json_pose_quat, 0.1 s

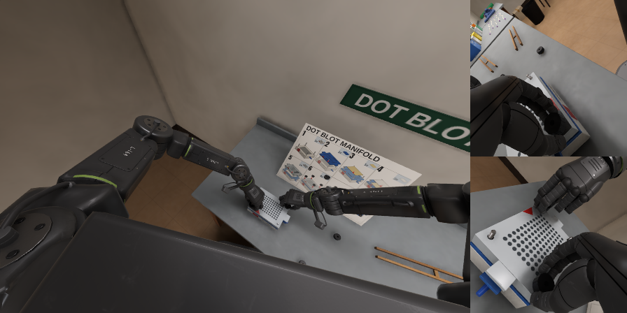R 360 -158 78, 1 0 -100, 25 97 0, 23, tips 13 21 105, 20 56 106, 5 56 106, -8 34 54, -18 32 49. L 335 -10 79, 1 2 -100, 49 87 3, 24, tips 12 -21 105, 20 -58 106, 5 -57 106, -8 -34 54, -18 -33 49. Base. Camera 123 15 750, 54 12 -83, 22 -98 0
{"right": {"position": [0.360, -0.158, 0.078], "rotation": [0.004, 0.128, 0.992, 0.002], "gripper": 0.023, "thumb": [0.013, 0.021, 0.105], "index": [0.020, 0.056, 0.106], "middle": [0.005, 0.056, 0.106], "ring": [-0.008, 0.034, 0.054], "little": [-0.018, 0.032, 0.049]}, "left": {"position": [0.335, -0.010, 0.079], "rotation": [0.004, 0.251, 0.968, 0.012], "gripper": 0.024, "thumb": [0.012, -0.021, 0.105], "index": [0.020, -0.058, 0.106], "middle": [0.005, -0.057, 0.106], "ring": [-0.008, -0.034, 0.054], "little": [-0.018, -0.033, 0.049]}, "base": [0.000, 0.000, 0.000]}

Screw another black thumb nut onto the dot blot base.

{"right": {"position": [0.362, -0.161, 0.079], "rotation": [0.003, -0.081, 0.997, 0.003], "gripper": 0.005, "thumb": [0.013, 0.022, 0.104], "index": [0.020, 0.048, 0.105], "middle": [0.005, 0.050, 0.105], "ring": [-0.008, 0.034, 0.056], "little": [-0.018, 0.033, 0.050]}, "left": {"position": [0.333, -0.012, 0.080], "rotation": [-0.003, 0.049, 0.999, 0.001], "gripper": 0.015, "thumb": [0.013, -0.027, 0.105], "index": [0.020, -0.057, 0.106], "middle": [0.005, -0.051, 0.106], "ring": [-0.008, -0.034, 0.056], "little": [-0.018, -0.033, 0.050]}}
